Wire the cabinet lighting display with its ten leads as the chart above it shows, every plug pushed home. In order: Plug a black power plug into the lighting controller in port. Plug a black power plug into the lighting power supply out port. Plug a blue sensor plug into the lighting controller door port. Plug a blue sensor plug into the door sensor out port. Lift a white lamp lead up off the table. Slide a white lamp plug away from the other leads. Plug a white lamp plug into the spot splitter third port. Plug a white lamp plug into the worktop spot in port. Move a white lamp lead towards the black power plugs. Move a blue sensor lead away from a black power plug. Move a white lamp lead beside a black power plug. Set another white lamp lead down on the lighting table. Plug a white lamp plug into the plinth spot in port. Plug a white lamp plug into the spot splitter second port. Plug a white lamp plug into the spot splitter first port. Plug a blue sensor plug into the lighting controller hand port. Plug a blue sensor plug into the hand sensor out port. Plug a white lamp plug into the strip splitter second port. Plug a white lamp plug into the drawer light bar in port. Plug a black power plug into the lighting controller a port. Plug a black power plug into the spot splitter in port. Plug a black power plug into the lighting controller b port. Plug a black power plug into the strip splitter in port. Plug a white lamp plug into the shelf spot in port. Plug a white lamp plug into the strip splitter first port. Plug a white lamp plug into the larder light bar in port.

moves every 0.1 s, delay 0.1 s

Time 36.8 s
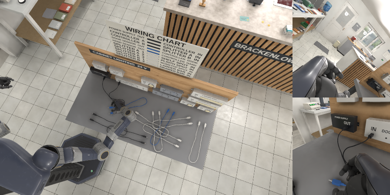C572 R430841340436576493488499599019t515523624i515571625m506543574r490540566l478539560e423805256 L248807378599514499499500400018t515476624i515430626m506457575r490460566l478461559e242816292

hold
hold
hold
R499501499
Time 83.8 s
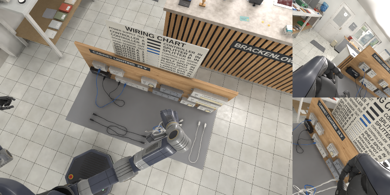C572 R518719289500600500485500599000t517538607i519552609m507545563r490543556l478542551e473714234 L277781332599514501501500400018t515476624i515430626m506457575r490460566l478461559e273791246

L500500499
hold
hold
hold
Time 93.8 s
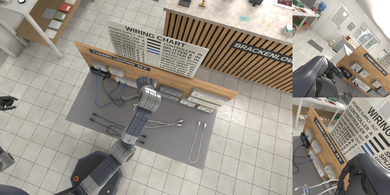C572 R491705323501600500485500599000t517538607i519552609m507545563r490543556l478542551e471710253 L294768327599514500500500400018t515476624i515430626m506457575r490460566l478461559e290777241

R485499504 B500484500
R485499504 B500484499
R483499503 B500483499
R483499503 B500483500
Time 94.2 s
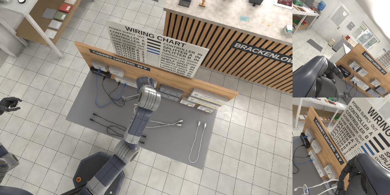C572 R491705323500600500485500599000t517538607i519552609m507545563r490543556l478542551e475711253 L301768325599514500500500400018t515476624i515430626m506457575r490460566l478461559e297777238

R484500503 B501483500
R484499504 B501483499
R483499505 B500483499
R484499504 B500483500
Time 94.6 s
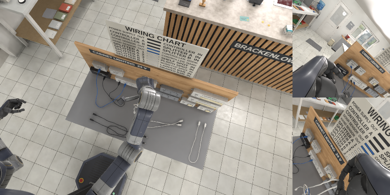C572 R491705323500600500485500599000t517538607i519552609m507545563r490543556l478542551e479713253 L308768323599514500500500400018t515476624i515430626m506457575r490460566l478461559e304777236

R483499503 B501484500
R484499503 B500484499
R484499504 B500484499
R484499504 B500484500
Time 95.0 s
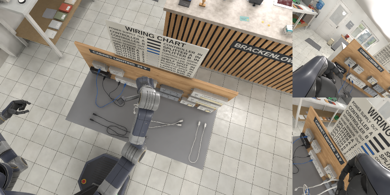C572 R491705323500600500485500599000t517538607i519552609m507545563r490543556l478542551e483714252 L315768320599514500500500400018t515476624i515430626m506457575r490460566l478461559e311777234

R486499503 B501484500
R486499503 B500485499
R487499503 B500486499
R487499502500499500500 B500486500
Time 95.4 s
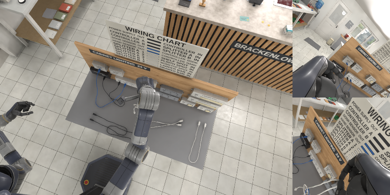C572 R491705323500600500485500599000t517538607i519552609m507545563r490543556l478542551e486714252 L322768318599514500500500400018t515476624i515430626m506457575r490460566l478461559e317777232

R486498502 B501487500
R488499502 B500488500
R489499503 B500489499
R489499502 B500489499
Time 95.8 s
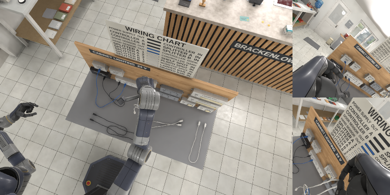C572 R491705323500600500485500599000t517538607i519552609m507545563r490543556l478542551e489714252 L327768316599514500500500400018t515476624i515430626m506457575r490460566l478461559e322777230

R491498501 B501490500
R492499501 B500491500
R493499501e499499500 B500492500
R493499500 B500493500
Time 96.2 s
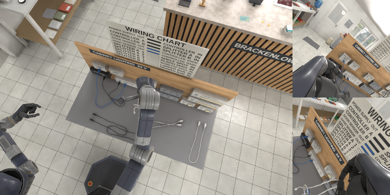C572 R491705323500600500485500599000t517538607i519552609m507545563r490543556l478542551e491714251 L331768315599514500500500400018t515476624i515430626m506457575r490460566l478461559e326777229

R494499499 B500494500
R495499500 B500495499
R497499500 B500496500
R498499499 B500497500
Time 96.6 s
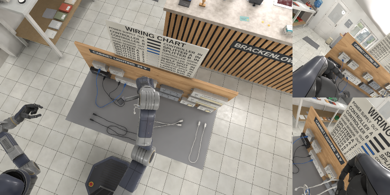C572 R491705323500600500485500599000t517538607i519552609m507545563r490543556l478542551e493714250 L334768314599514499499500400018t515476624i515430626m506457575r490460566l478461559e328777228

R498499499
hold
hold
hold
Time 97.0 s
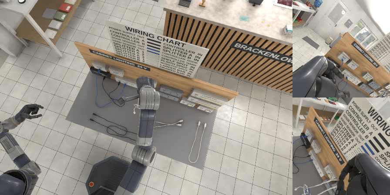C572 R491705323500600500485500599000t517538607i519552609m507545563r490543556l478542551e493714250 L334768314599514499499500400018t515476624i515430626m506457575r490460566l478461559e329777228

hold
L514502502500499501500t500502501i500499500
L528505505500499503500t500505501i500495500
L539508508500499504500
